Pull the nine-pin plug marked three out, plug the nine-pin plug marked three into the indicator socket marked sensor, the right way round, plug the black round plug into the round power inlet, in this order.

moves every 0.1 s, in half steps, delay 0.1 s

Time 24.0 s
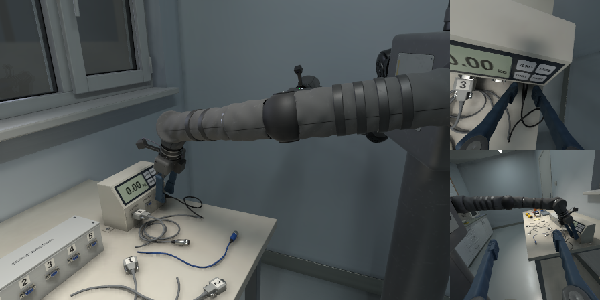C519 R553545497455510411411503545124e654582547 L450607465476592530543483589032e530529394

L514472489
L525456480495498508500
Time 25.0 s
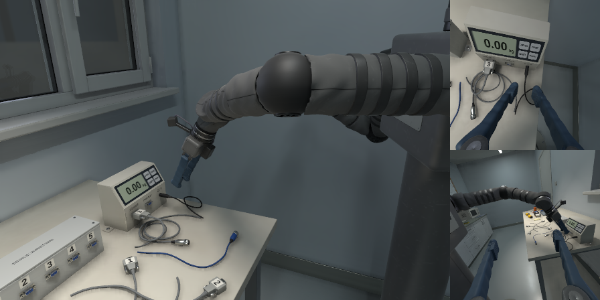C519 R553545497455510411411503545124e654582547 L466590457454586522542499591032e525510369

L502500499
hold
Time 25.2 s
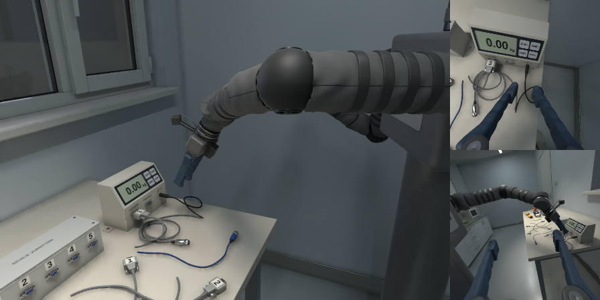C519 R553545497455510411411503545124e654582547 L466590457454586521541500591032e525509369

hold
hold
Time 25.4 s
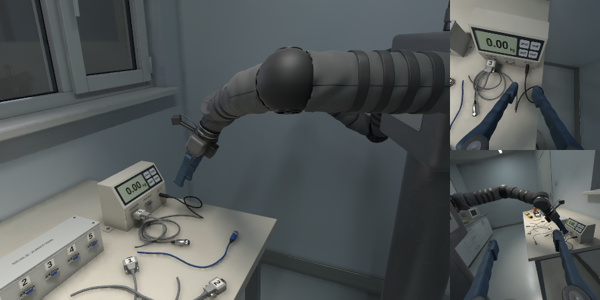C519 R553545497455510411411503545124e654582547 L466590457454586521541500591032e525509369

hold
hold
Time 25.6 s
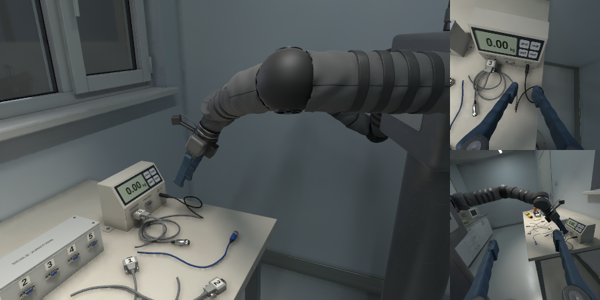C519 R553545497455510411411503545124e654582547 L466590457454586521541500591032e525509369

hold
hold
